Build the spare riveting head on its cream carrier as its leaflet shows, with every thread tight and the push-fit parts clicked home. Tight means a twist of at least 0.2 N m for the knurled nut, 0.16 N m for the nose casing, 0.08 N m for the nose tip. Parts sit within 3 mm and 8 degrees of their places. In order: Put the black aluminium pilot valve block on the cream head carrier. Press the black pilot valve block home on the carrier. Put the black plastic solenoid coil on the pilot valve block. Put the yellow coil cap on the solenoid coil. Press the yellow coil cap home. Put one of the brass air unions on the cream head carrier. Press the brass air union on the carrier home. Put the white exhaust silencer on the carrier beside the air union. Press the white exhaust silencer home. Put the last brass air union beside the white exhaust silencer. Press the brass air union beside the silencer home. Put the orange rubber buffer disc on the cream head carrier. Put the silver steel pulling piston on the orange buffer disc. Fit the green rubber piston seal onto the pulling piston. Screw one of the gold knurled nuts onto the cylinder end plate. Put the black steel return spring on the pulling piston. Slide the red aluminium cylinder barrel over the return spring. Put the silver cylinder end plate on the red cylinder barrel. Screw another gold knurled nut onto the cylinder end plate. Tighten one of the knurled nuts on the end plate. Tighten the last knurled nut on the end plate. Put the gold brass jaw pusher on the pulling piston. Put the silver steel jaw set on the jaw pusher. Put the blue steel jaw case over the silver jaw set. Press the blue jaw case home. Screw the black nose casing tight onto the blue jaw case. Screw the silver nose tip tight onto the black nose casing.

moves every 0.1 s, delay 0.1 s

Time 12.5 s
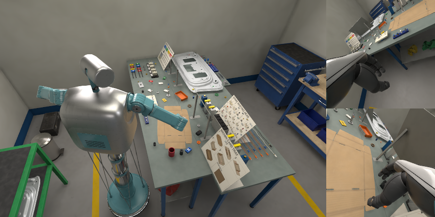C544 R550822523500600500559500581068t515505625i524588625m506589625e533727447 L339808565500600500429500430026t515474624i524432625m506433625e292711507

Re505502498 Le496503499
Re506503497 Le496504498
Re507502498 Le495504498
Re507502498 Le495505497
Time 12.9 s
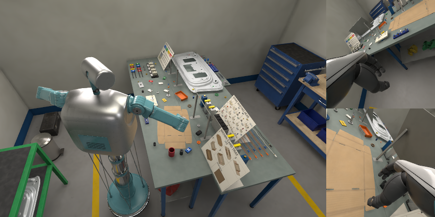C544 R550822523500600500559500581068t515505625i524588625m506589625e536728446 L339808565500600500428500430026t515474624i524432625m506433625e290712506

R500499500e507502498 Le494507496
Re507502498 Le494508495
Re507503498 Le494509495
Re507502498 Le494509495
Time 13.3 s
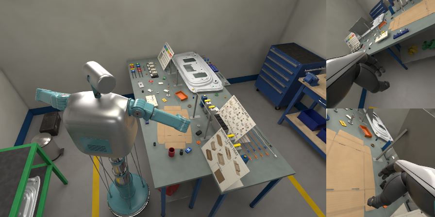C544 R550822523500600500559500581068t515505625i524588625m506589625e539729445 L339808565500600500429500430026t515474624i524432625m506433625e288715504

Re507502499 Le494510494
Re507501500 L500499500e494510494
Re507501500 Le494511494
Re507500500 Le494513494
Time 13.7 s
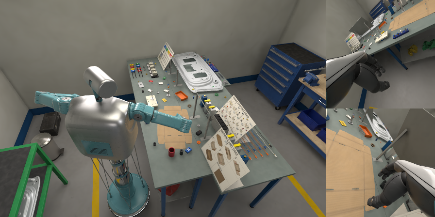C544 R550822523500600500559500581068t515505625i524588625m506589625e542730445 L339808565500600500428500430026t515474624i524432625m506433625e285720502

Re507499501 Le494514493
Re506498502 Le495515493
Re505498502 Le495514494
Re504497503 Le496514494
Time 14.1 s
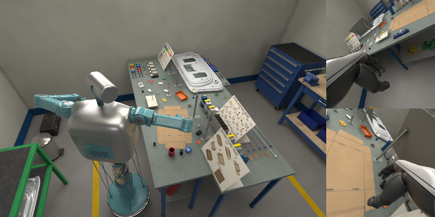C544 R550822523500600500559500581068t515505625i524588625m506589625e544729445 L339808565500600500428500430026t515474624i524432625m506433625e283726499

Re503497503 Le496513495
Re503496504 Le497513495
Re502495505 Le497514495
Re501494505 Le497514495
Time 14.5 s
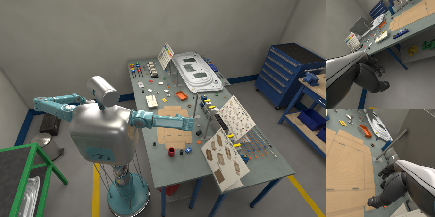C544 R550822523500600500559500581068t515505625i524588625m506589625e545728447 L339808565500600500429500430026t515474624i524432625m506433625e281731496

Re501495505 Le497513496
Re500494505 Le497514496
Re499494506 Le497516496
Re498493506 Le497516496
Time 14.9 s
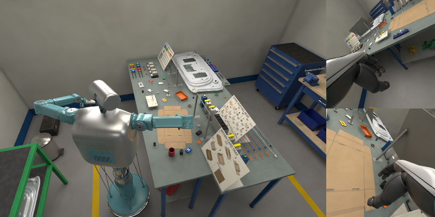C544 R550822523500600500559500581068t515505625i524588625m506589625e545725449 L339808565500600500429500430026t515474624i524432625m506433625e280737494

Re497494505 Le498516496
Re496495504 Le498515497
Re495496504 Le498516497
Re494496504 Le498517497
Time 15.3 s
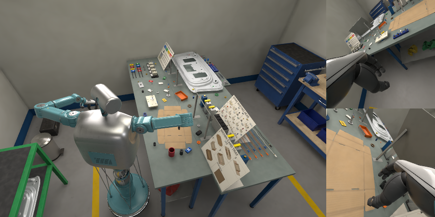C544 R550822523500600500559500581068t515505625i524588625m506589625e544723451 L339808565500600500428500430026t515474624i524432625m506433625e279744493

R500500500e493496504 Le498517498
Re492496504 Le499518498
Re491497503 L500501500e499519498
Re491497503 Le499518499
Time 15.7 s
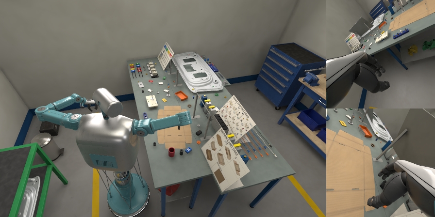C544 R550822523500600500559500581068t515505625i524588625m506589625e540722452 L339808565500600500429500430026t515474624i524432625m506433625e279751492

Re491498503 Le499515499
Re492498502 Le499513500
R500501500e493500502 Le500512500
R500501500e494500502 Le500510500
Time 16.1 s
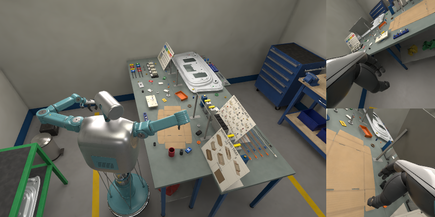C544 R550822523500600500559500581068t515505625i524588625m506589625e537721453 L339808565500600500429500430026t515474624i524432625m506433625e278757491

Re494500502 Le500509500
L500501500
Re496500501 Le500507501
hold
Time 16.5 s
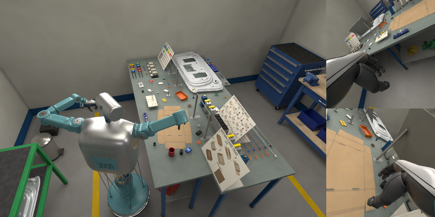C544 R550822523500600500559500581068t515505625i524588625m506589625e535721454 L339808565500600500429500430026t515474624i524432625m506433625e278760491

Re497500502 Le500505501
hold
hold
hold
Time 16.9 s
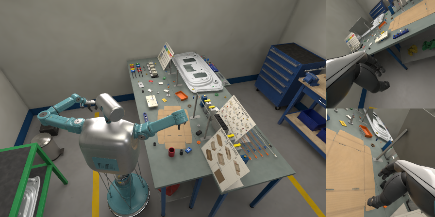C544 R550822523500600500559500581068t515505625i524588625m506589625e534720454 L339808565500600500428500430026t515474624i524432625m506433625e278761491

hold
R503500503500500499500
R510499509502500497500e504509498
R520497516504500496500e509517494
R529495522505500494500e513524493
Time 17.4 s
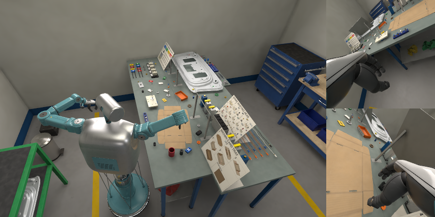C544 R554821527503600503559496581068t515505625i524588625m506589625e536724453 L339808565500600500428500430026t515474624i524432625m506433625e278762491

R538493526506501493500e515530493
R545494527507503492500e517539494
R550495526507505492500e517545495
R553498521505507493500e515550497
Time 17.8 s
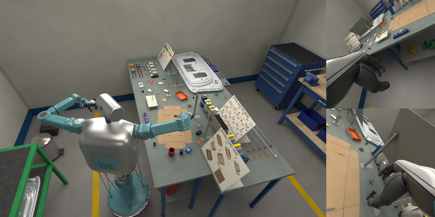C544 R572819538514598511561483578068t515505625i524588625m506589625e542738451 L339808565500600500429500430026t515474624i524432625m506433625e278762491

R553505515503509495500e512554501
R550513509501510498500e509558506
R544522503499510501500
R535530498498509503500
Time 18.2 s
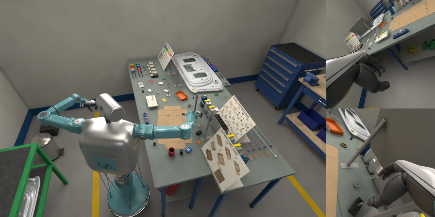C544 R593823542517598510570480569068t515505625i524588625m506589625e546762453 L339808565500600500429500430026t515474624i524432625m506433625e278761491

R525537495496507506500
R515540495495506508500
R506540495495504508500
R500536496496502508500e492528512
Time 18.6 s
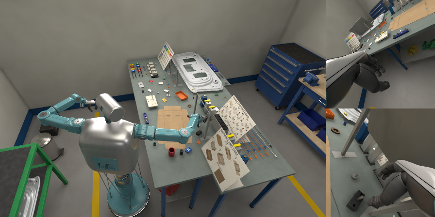C544 R600839540507600503577493563068t515505625i524588625m506589625e544779459 L339808565500600500429500430026t515474624i524432625m506433625e278761491

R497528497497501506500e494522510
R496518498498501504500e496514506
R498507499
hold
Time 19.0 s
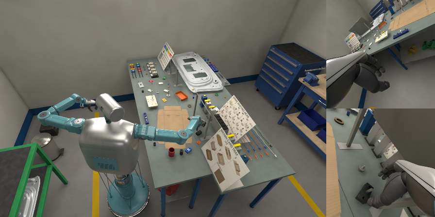C544 R598848539500600500578500563068t515505625i524588625m506589625e542786462 L339808565500600500428500430026t515474624i524432625m506433625e278762491

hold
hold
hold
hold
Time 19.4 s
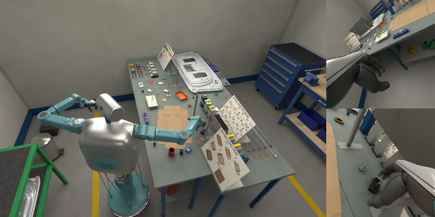C544 R598848539500600500578500563068t515505625i524588625m506589625e542785462 L339808565500600500429500430026t515474624i524432625m506433625e278762491

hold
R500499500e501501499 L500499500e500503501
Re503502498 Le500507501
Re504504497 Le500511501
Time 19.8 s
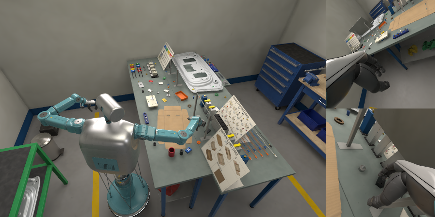C544 R598847539501600500578500563068t515505625i524588625m506589625e543786462 L339808565500600500428500430026t515474624i524432625m506433625e278763492

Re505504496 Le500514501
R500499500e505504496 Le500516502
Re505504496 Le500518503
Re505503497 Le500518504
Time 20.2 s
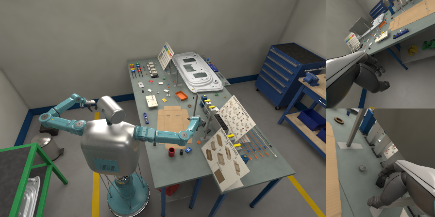C544 R598847539501600500578499563068t515505625i524588625m506589625e544788460 L339808565500600500429500430026t515474624i524432625m506433625e278770492

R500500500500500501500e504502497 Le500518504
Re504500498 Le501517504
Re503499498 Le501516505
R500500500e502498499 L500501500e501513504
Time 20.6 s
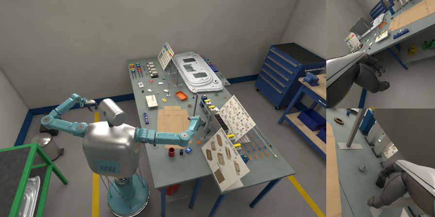C544 R598847539500600500578500563068t515505625i524588625m506589625e546788459 L339808565500600500429500430026t515474624i524432625m506433625e278777494

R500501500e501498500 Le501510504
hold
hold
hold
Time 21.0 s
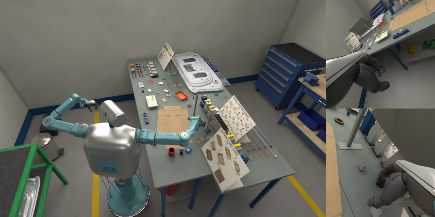C544 R598847539500600500578500563068t515505625i524588625m506589625e547787459 L339808565500600500429500430026t515474624i524432625m506433625e278780495

hold
hold
R519500504500499499500
R535500507500498499500e492550531
R527504507500497501500e491538531
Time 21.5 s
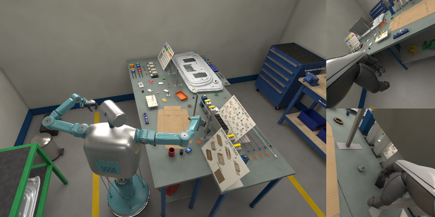C544 R603847539501600500578499563068t515505625i524588625m506589625e545798465 L339808565500600500428500430026t515474624i524432625m506433625e278780495

hold
hold
hold
hold
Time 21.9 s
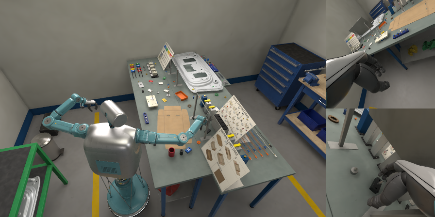C544 R608848541500600500576500565068t515505625i524588625m506589625e544801469 L339808565500600500429500430026t515474624i524432625m506433625e278780495

hold
hold
R500499500 L500499500
Re501502500 Le500504502
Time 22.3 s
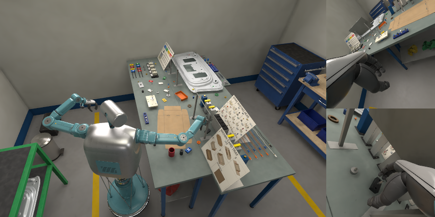C544 R608848541500600500576500565068t515505625i524588625m506589625e544801469 L339808565500600500429500430026t515474624i524432625m506433625e278780495

Re502505499 Le501509504
Re503507497 Le501513505
R500498500e504507497 L500499500e501515506
Re504508497 Le501517507
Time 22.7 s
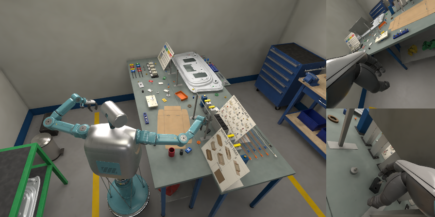C544 R608848541500600500576500565068t515505625i524588625m506589625e545804468 L339808565500600500429500430026t515474624i524432625m506433625e279785497

R500499500e504508498 Le501517508
R500500500e503507498 Le502516509
Re503506499 L500500500e502515509
Re502505499 Le502513508
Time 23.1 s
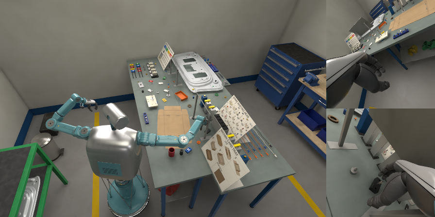C544 R608848541500600500576500565068t515505625i524588625m506589625e547807467 L339808565500600500429500430026t515474624i524432625m506433625e279792500

R500501500
Re501502500 L500501500e501506504
L500501500
hold
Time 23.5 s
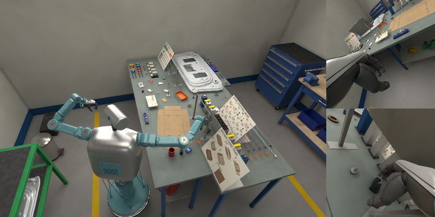C544 R608848541500600500576500565068t515505625i524588625m506589625e547808467 L339808565500600500428500430026t515474624i524432625m506433625e280795502

hold
hold
hold
hold
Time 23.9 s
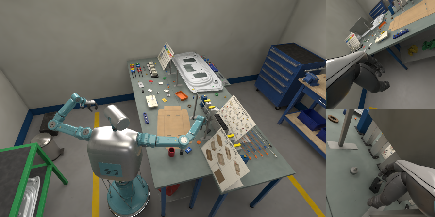C544 R608848541500600500576500565068t515505625i524588625m506589625e547807467 L339808565500600500428500430026t515474624i524432625m506433625e280795502

R501501501497500497500
R504501502494500495500
R508501504491501493500
R512502505490501492500
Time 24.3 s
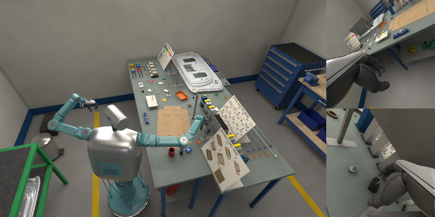C544 R610848541506600493576500564068t515505625i524588625m506589625e547811471 L339808565500600500429500430026t515474624i524432625m506433625e280795502

R519503507490500491500
R524504508491500492500
R522503508493500494500
R517502506496500496500
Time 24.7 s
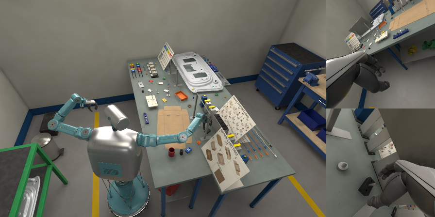C544 R619849544516597480577501564068t515505625i524588625m506589625e544813486 L339808565500600500429500430026t515474624i524432625m506433625e280795502

R510501503498500497500
hold
hold
hold
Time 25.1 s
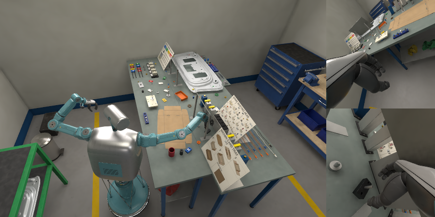C544 R621849545518596479576500564068t515505625i524588625m506588625e543812490 L339808565500600500428500430026t515474624i524432625m506433625e280795502

R501513500
R501526500m500501500
R500532500
R500528500t500502500i500497500m500497500
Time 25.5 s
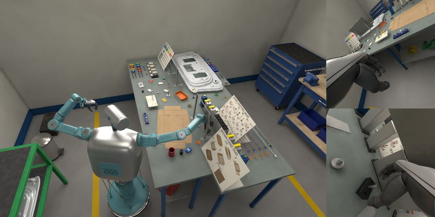C544 R622858545518596479576500564069t515505625i524588625m506589625e542815490 L339808565500600500428500430026t515474624i524432625m506433625e280795502

R500522500t500508500i500492500m500491500
R500516500t500502500i500499500m500499500
R500509500t500513499i500494500m500495499
Rt500502500m500496500
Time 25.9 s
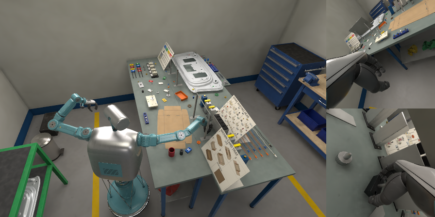C544 R622865545518596479577500564058t515511625i524584625m506584625e541818491 L339808565500600500429500430026t515474624i524432625m506433625e280795502

Rt500498500
Rt500508500m500497500
Rt502524496i499492499m500493498
Rt503535492i499487498m500488497
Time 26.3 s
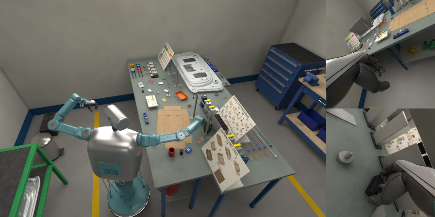C544 R622865545518596479577500564053t515513625i524581625m506581625e541818491 L339808565500600500429500430026t515474624i524432625m506433625e280795502

Rt503533492i499485498m500486497
R500498500t502533492i498481497m499483496
R499494500t502531492i498482497
R496488501t501528494i499484498m500485497
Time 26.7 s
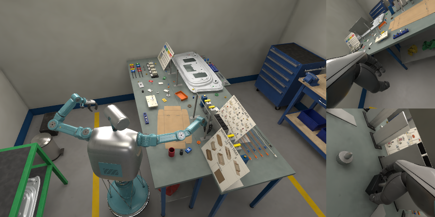C544 R622864545518596479577500564052t516514624i524581625m506581625e541818490 L339808565500600500429500430026t515474624i524432625m506433625e280795502

R489483501t501524496i499487499m500488498
R480477502t501520496i499489499m500490498
R470474504t501517497i499491499m500491498
R462473507500498501500t500514498i499492499m500493499
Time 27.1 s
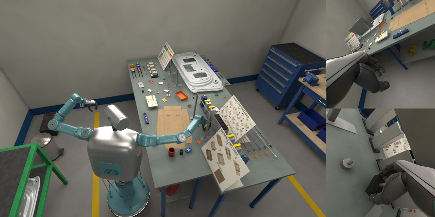C544 R614855546519596479577499564053t515514624i524581625m506582625e544817482 L339808565500600500428500430026t515474624i524432625m506433625e280795502

R456474510500496501500t501517498i499491499m500492499 L500500500
R453476513500493501500t501522496i499488499m500489498
R452478516500491501500t502525495i499487498m499488497e503491491
R452479518499489501500t502526495
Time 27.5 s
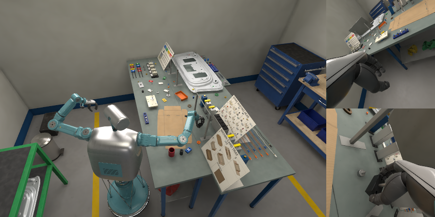C544 R595845551521596481570499571052t515514624i524581625m506581625e546814476 L339808565500600500429500430026t515474624i524432625m506433625e280795502

R452479519499489501500
R452479518500488501500t501525496
R452479515500487501500
R451480511500485501500t501524496i499488499m500489498
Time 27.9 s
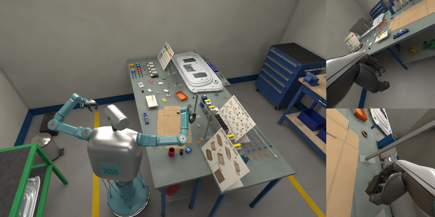C544 R575837558523596484557500582052t515513625i524581625m506581625e545814478 L339808565500600500429500430026t515474624i524432625m506433625e280795502

R449480506500484501500t501523496i499489499m500490498
R449480502500483500500
R449480498500483500500
R448481496500482501500
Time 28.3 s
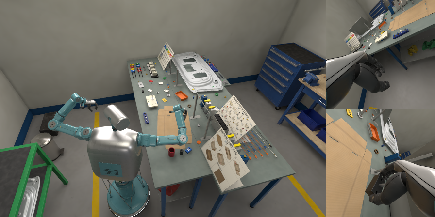C544 R554829560527596490536500593052t515513625i524581625m506581625e545813478 L339808565500600500428500430026t515474624i524432625m506433625e280795502

R448481496500481501500
R449480496500481501500
R449481496500482501500
R448481496499482501500e496500521
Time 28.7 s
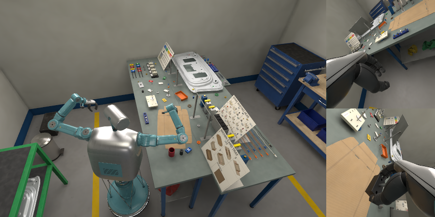C544 R533821558528596497510500599052t515513625i524581625m506581625e545813481 L339808565500600500429500430026t515474624i524432625m506433625e280795502

R448481496499481501500e496493521
R451481497500482501500e497487518
R458483497500485501500e497488517
R467487497500488501500e497490514
